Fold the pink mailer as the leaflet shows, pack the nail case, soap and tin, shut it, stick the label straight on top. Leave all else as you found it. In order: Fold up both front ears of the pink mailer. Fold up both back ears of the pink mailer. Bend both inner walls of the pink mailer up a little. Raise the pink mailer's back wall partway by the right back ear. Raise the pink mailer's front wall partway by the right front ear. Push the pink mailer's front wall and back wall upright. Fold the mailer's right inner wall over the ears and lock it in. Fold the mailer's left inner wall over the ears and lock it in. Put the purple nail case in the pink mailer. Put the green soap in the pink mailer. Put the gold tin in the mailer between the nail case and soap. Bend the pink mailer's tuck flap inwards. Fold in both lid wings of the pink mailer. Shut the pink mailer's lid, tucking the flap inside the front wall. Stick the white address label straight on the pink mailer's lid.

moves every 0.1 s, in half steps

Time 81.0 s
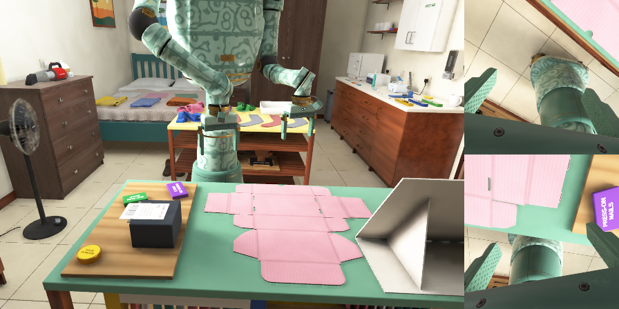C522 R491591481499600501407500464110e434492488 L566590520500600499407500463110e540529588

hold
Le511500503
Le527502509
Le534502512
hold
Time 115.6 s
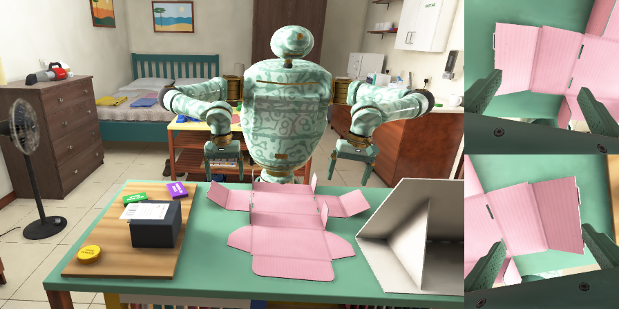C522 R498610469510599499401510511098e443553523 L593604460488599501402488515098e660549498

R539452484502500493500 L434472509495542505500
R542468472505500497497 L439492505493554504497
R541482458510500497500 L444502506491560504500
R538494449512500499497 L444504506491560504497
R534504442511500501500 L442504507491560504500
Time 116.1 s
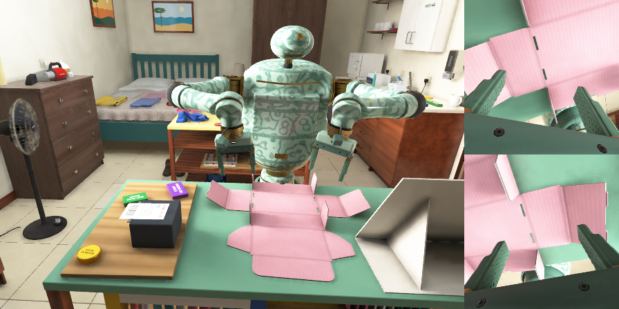C522 R509602460514599506402513512089e455549513 L576601461484599501421487559089e650551492

R532510438509500504497 L442504509490560503497
R528518439505500505500 L444510508491560504500
R521524439502498506497 L447522510489560505497
R514532441498498507500 L449536509489560507500
R507538449496500507497 L453548510487558507497
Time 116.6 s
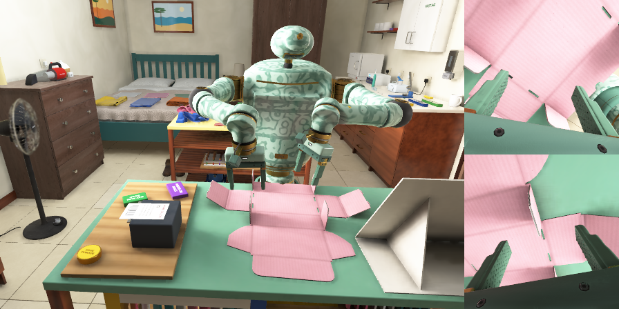C522 R515608444509599511401508511083e477552502 L561606463481598502466492594083e638559489

R505538462494500508500 L454556512488558509500
R504536474495500505497 L457562511488556509497
R501534487 L467578509491542506500
R501536498498500501497 L479588507495528503500
R501534502 L491572504496514501500
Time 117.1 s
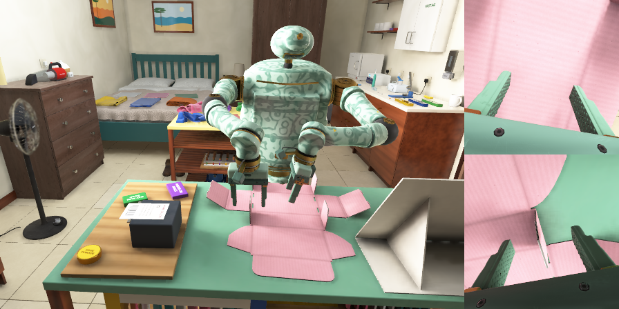C522 R516618438506599509401505511074e486558500 L552626465476597503509499600077e631575491

R501530504498500501497 L497544503
R501518504 L501522502
R500508500500500500497
hold
R499500498500500500497
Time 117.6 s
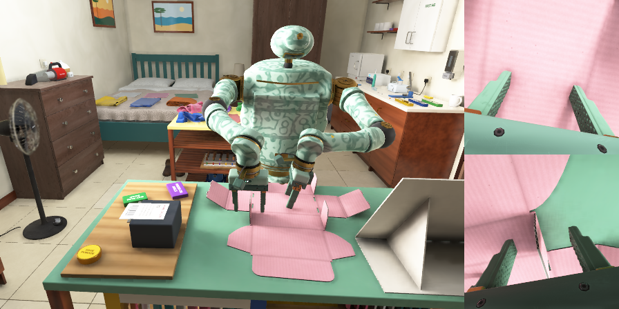C522 R516622438506600508401505511068e486560500 L551629465476597502511500599076e631577491

hold
R499500498500500500497
hold
R500500500500500500497
hold
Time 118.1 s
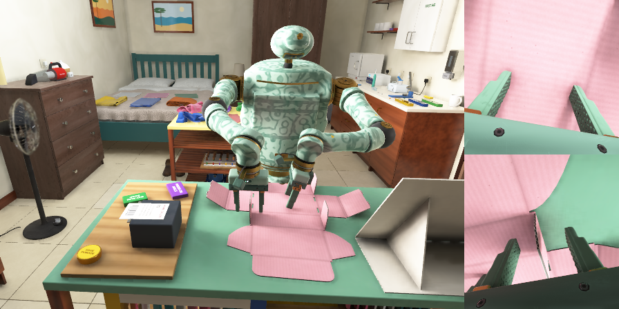C522 R516622438506600508401505511059e486560500 L551629465476597502511500599076e631577491

R499500498500500500497
hold
R499500498500500500497
hold
R500500500500500500497
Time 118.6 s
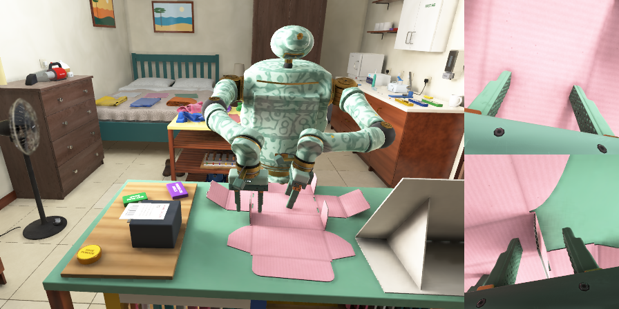C522 R516622438506600508401505511053e486560500 L551629465476597502511500599076e631577491

hold
R499500498502500499497
hold
R499500498500500500497
hold
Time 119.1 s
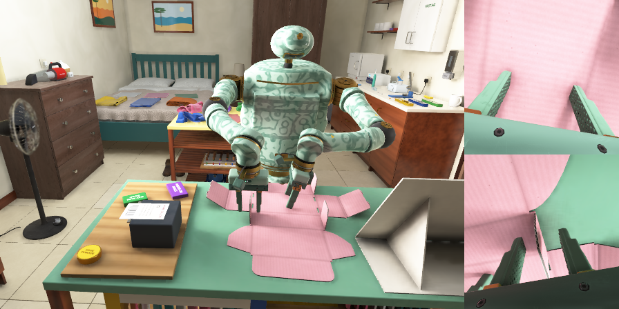C522 R516622438506599508401505511044e486560500 L551629465476597502511500599076e631577491

R500500500500500500497
hold
R499502498500500500497
hold
R499500498500500500497
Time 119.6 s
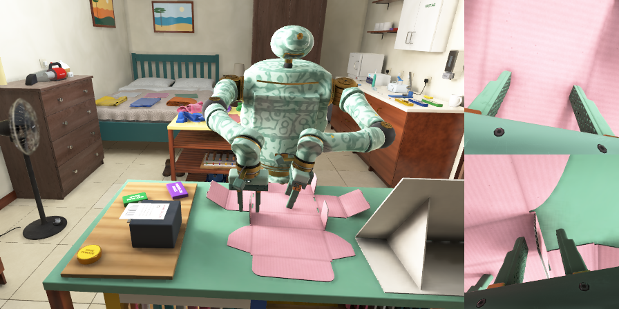C522 R516622438506600508401505511038e486560500 L551629465476597502511500599076e631577491

hold
R500500500500500500497
hold
R499502498500500500497
hold
